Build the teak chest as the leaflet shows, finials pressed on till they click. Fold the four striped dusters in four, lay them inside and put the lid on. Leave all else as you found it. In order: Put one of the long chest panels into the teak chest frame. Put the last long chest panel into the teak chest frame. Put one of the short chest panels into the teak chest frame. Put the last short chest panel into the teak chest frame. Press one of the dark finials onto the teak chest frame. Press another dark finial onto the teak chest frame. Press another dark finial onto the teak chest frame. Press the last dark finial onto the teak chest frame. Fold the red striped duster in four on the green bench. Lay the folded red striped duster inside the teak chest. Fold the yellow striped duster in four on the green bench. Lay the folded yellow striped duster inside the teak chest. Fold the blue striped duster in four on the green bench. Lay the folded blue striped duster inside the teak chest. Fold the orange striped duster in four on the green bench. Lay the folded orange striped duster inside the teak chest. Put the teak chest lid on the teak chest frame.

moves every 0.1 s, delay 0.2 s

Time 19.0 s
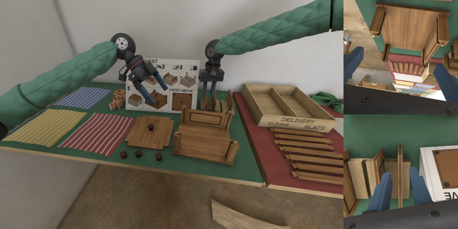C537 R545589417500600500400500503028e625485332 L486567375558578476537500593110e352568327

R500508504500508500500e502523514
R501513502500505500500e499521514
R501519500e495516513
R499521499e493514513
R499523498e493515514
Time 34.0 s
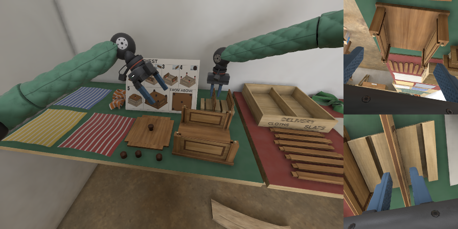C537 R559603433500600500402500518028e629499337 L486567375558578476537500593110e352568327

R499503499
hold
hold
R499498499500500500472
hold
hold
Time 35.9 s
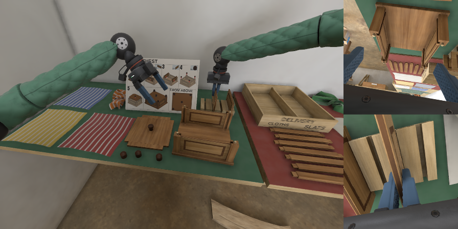C537 R559595432500600500402500518007e629494334 L486567375558578476537500593110e352568327

R497462493
R493468486500501499500
R487479473
R481490462500501500500e503494494
R479496456e505496494
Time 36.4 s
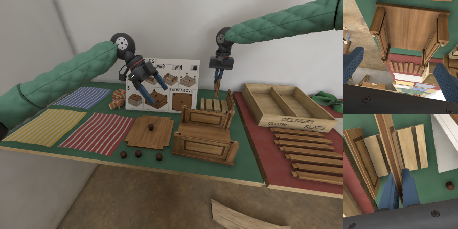C537 R557577428501600500402501518007e631486328 L486567375558578476537500593110e352568327

R478496455500502500500e502494494
R479497457
R478497456
R478497456499501501500
R477497457
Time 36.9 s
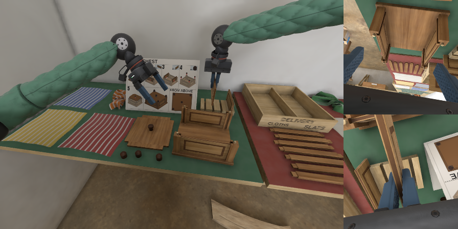C537 R547575408501600501402501520007e634482323 L486568375558578476537500593110e352568327

R472497462500501500500e490495505
R465498467e489506515
R461499472e484507520
R460500475e476498519
R460499476e474497519
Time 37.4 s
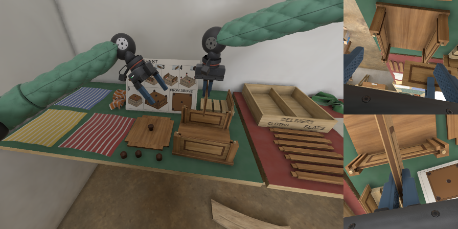C537 R531575386501600501402500522007e631479323 L486568375558578476537500593110e352568328

R463499476e480508522
R468499479e482509521
R474499484e480503516
R482502489
R489506492
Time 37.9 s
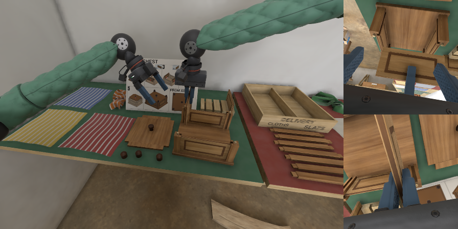C537 R511576374501600501402501522007e621478330 L486568375558578476537500593110e353568327

R496508496
R500507499
R501504499
R500500499
hold
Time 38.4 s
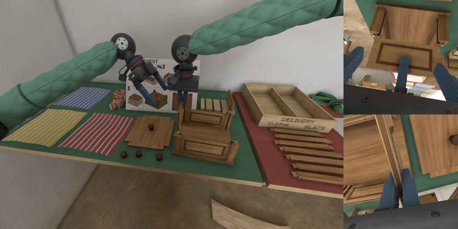C537 R508579372500600501402500522007e618478331 L486568375558578476537500593110e353568327

hold
hold
hold
R501499499
hold
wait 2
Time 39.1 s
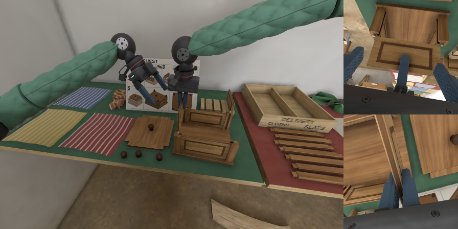C537 R508579372500600501402500522007e618478331 L486568375558578476537500593110e352568327

R500500499
R500503499
R500504499
R500504499
R500503499
R500503499
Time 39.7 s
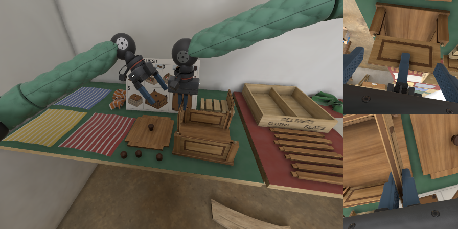C537 R508582372500600501402500522007e618478332 L486568375558578476537500593110e353568327

hold
hold
hold
R500502499
R500507499
R500514499
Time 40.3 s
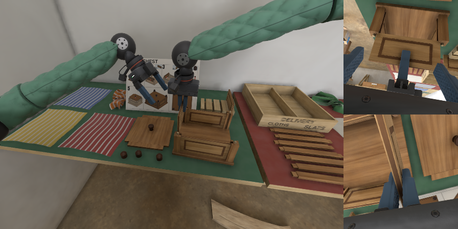C537 R508583372500600501402500522007e618479333 L486568375558578476537500593110e353568327

R500518499e495514513
R499520499
R500522499
R500522498
R500521498
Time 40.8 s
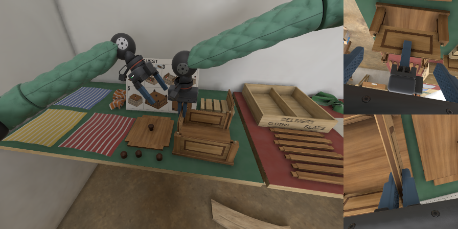C537 R508593372500600500402500522007e616483337 L486568375558578476537500593110e353568327

R500518498
R500515499
R500511499e497512510
R500506499
R500504499
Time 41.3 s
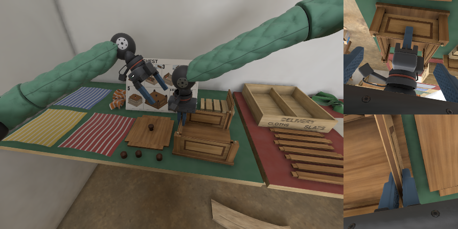C537 R508603372500600500402500522007e614487341 L486568375558578476537500593110e353568327

R500504499
hold
hold
hold
R500500499500500500521
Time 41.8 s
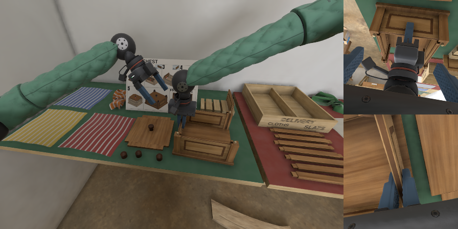C537 R508606372500600500402500522007e613488341 L486568375558578476537500593110e353568327

hold
hold
hold
hold
hold
R500495499
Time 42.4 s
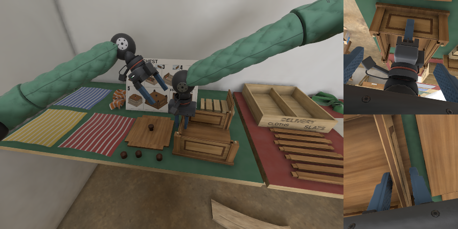C537 R508606372500600500402500522028e613488342 L486568375558578476537500593110e353568327

R500490499
R500482499
R500476499
R500468499
R502463500e506493492
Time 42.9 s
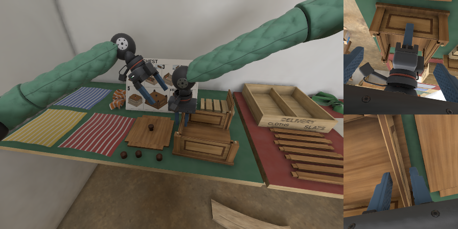C537 R508600372500600500402500522028e615485339 L486568375558578476537500593110e353568327

R510467504e513498491
R521476509e519503490
R533486516e526509489
R541494520e528514490
R544498520e528516490
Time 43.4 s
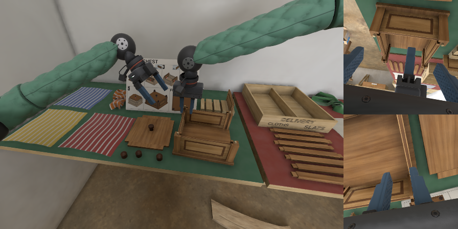C537 R517585376500600500402500522028e625483331 L486568375558578476537500593110e353568327

R544498520e526517490
R544498521e526517489
R543498521e522516491
R541498524e517515494
R539499527e512514497
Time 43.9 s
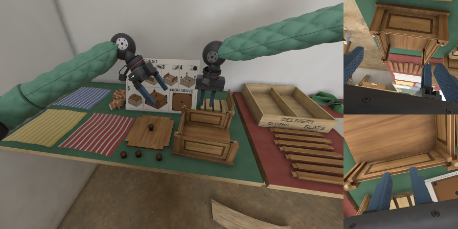C537 R540585388500600500402500522028e642491322 L486568375558578476537500593110e352568327

R536501531e508514501
R533502534501499499500
R533502535501498499500
R533502534
R532502534500499500500
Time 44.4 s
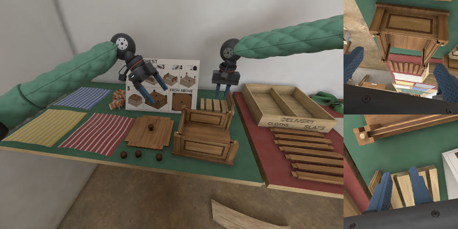C537 R560586406500600500402500520028e648497319 L485568375558578476537500593110e352568327

R533502535500499500500
R531501533e495513513
R528502529501499500500
R520505521
R514508514500499499500
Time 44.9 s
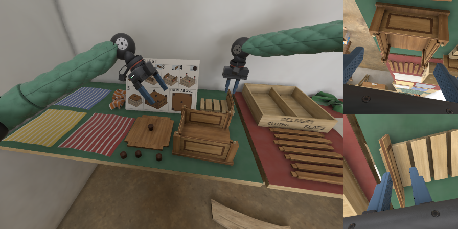C537 R577588424499600500402500519028e648502322 L485568375558578476537500593110e352568327

R507513507
R502517503e490503512
R500521500e487498512
R499521499e488501512
R499521498
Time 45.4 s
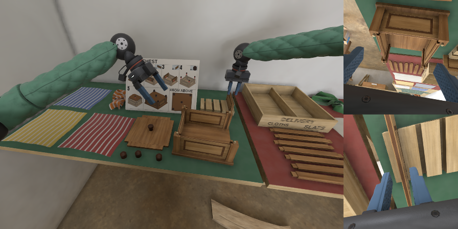C537 R582598428500600499402500518028e646503325 L485568375558578476537500593110e352568327

R500520498
R500515499
R499509499
hold
hold
